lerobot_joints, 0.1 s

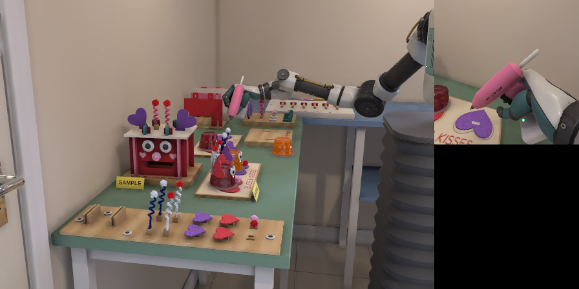R joints 27 37 76 73 -32 -20, 656 -430 112, 62 32 -71, 77 -11 62, 4, tips 15 15 124, 19 33 101, 5 36 103, -7 22 73, -19 35 91. Torso joints 360. Base. Camera 354 1205 434, 19 -94 -27, -98 -20 0
{"j1.pos": 26.9, "j2.pos": 37.1, "j3.pos": 75.9, "j4.pos": 73.3, "j5.pos": -31.7, "j6.pos": -19.9, "grip.pos": 5, "thumb_x.pos": 15.1, "thumb_y.pos": 15.5, "thumb_z.pos": 124.1, "index_x.pos": 19.5, "index_y.pos": 33.3, "index_z.pos": 100.9, "middle_x.pos": 5.2, "middle_y.pos": 36.4, "middle_z.pos": 103.2, "ring_x.pos": -7.1, "ring_y.pos": 22.3, "ring_z.pos": 72.8, "little_x.pos": -19.4, "little_y.pos": 35.2, "little_z.pos": 91.3, "t1.pos": 359.7, "forward.pos": 0.0, "left.pos": 0.0, "turn_left.pos": 0.0}

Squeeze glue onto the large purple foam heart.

{"j1.pos": 19.8, "j2.pos": 47.9, "j3.pos": 83.3, "j4.pos": 94.3, "j5.pos": -36.8, "j6.pos": -5.4, "grip.pos": 4, "thumb_x.pos": 14.8, "thumb_y.pos": 16.4, "thumb_z.pos": 124.3, "index_x.pos": 19.5, "index_y.pos": 33.4, "index_z.pos": 101.0, "middle_x.pos": 5.2, "middle_y.pos": 36.3, "middle_z.pos": 103.2, "ring_x.pos": -7.4, "ring_y.pos": 22.3, "ring_z.pos": 67.2, "little_x.pos": -16.9, "little_y.pos": 34.6, "little_z.pos": 89.6, "t1.pos": 359.8, "forward.pos": 0.0, "left.pos": 0.2, "turn_left.pos": 0.0}
